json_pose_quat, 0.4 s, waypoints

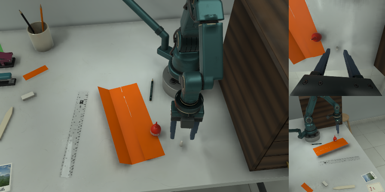R 204 132 55, 0 -1 -100, -60 80 -1, 45. Camera 618 336 799, -48 -40 -78, -63 78 -1
{"arm": {"position": [0.204, 0.132, 0.055], "rotation": [0.000, 0.313, -0.950, 0.004], "gripper": 0.045}}

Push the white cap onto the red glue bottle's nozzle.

{"arm": {"position": [0.205, 0.134, 0.048], "rotation": [-0.001, 0.313, -0.950, 0.002]}}
